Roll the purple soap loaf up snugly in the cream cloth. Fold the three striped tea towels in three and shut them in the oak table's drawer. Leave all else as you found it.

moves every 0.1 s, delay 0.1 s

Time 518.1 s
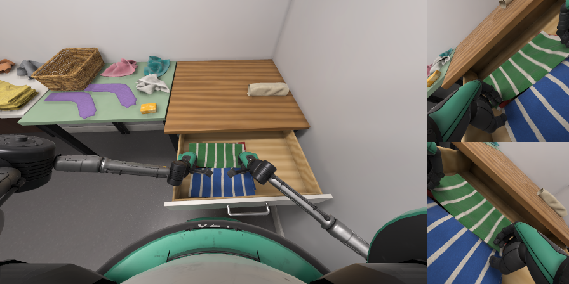C555 R536657321499600502487498599026t515526624i521567625m504567625r488568622l472570609e596594234 L477658320500600502495502400026t515474624i521432625m504432625r488432622l473430609e405564279 E500552

R500495500 L500495500
R500491499 L500490500
R500485499 L500485500
R501481499 L500481499
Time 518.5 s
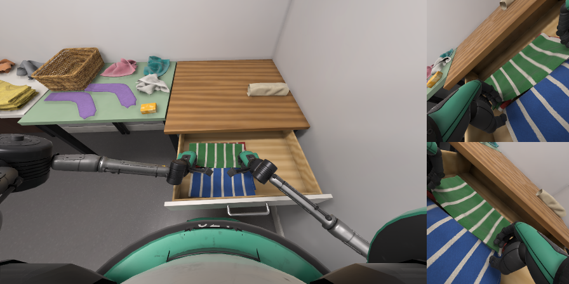C555 R536655321499600502487498599026t515526624i521567625m504567625r488568622l472570609e597593234 L477655320500600502495502400026t515474624i521432625m504432625r488432622l473430609e405563279 E500552

R502479501501500500500 L500479498
R503479503502500500500 L501478497501500500500e494489501
R503479503503499500500 L501479497502500500500
R504479504504499500500 L501479497502500500500
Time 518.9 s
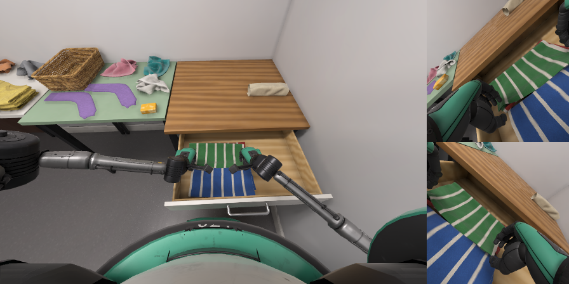C555 R537647322499600504487496599026t515526624i521567625m504567625r488568622l472570609e599592234 L477647319500600503495503400026t515474624i521432625m504432625r488432622l473430609e402559279 E500552

R504480504504499500500 L501480497502500500500
R503480504503500501500 L501479497502500500500
R503484502503500501500 L501483498
R502488502 L501488498501500500500
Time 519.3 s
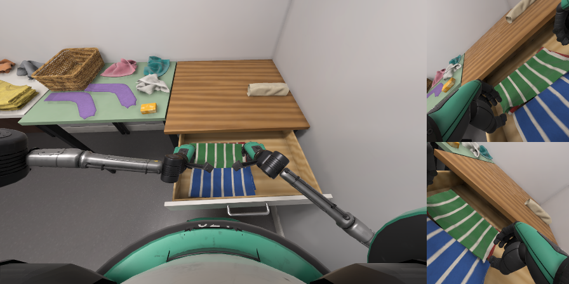C555 R538638324498600509486491599026t515526624i521567625m504567625r488568622l472570609e602590234 L478639318500600506495506400026t515474624i521432625m504432625r488432622l473430609e400557278 E500552

R501494501 L500494499
L500497500
hold
hold
R500496502t500497500i500503500m500503500r500502500l500503500 L502498497t500504500i500497500m500496500r500496500l500496500
